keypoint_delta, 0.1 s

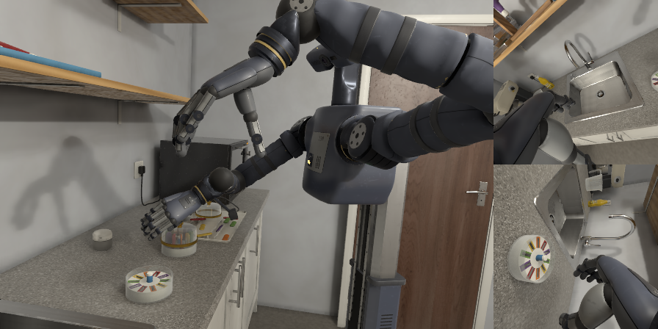R -224 318 864, -64 72 28, -43 -4 -90, 69, tips 15 6 124, 21 88 125, 4 92 125, -13 94 122, -28 96 107. L -35 42 479, 0 100 0, 99 0 17, 96, tips 15 12 123, 21 -106 124, 4 -106 125, -13 -107 122, -28 -104 102. Base. Camera 463, 1 13 99, 100 -5 0

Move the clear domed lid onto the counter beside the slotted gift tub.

R493491557520514484528517533t500511500i500487500m500488500r500488500l501491503 L500500500500500500500500500 B500500500
